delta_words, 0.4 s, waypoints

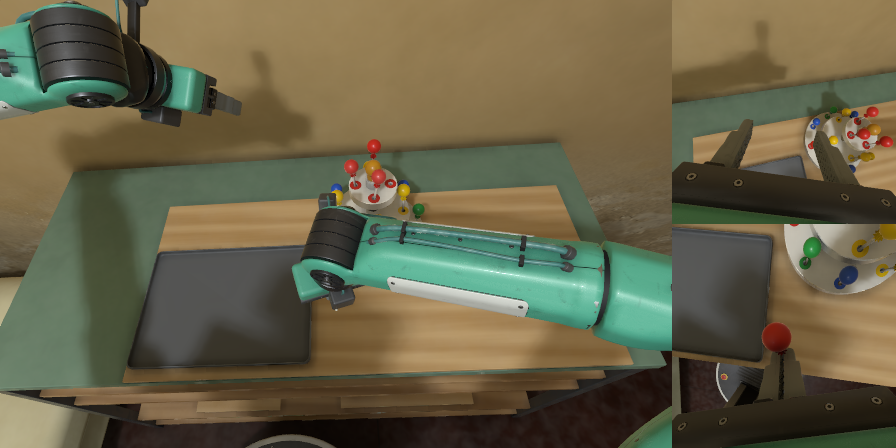R -44 582 252, -10 98 16, 95 5 30, 2. L -210 358 459, 22 76 61, 94 0 -33, 70. Base. Camera 763, -6 83 55, 100 7 0

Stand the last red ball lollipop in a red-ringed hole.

R right 78 up 45 away 79 tipaway 22 ccw 11 tipleft 11 close 2 L right 1 B500500500
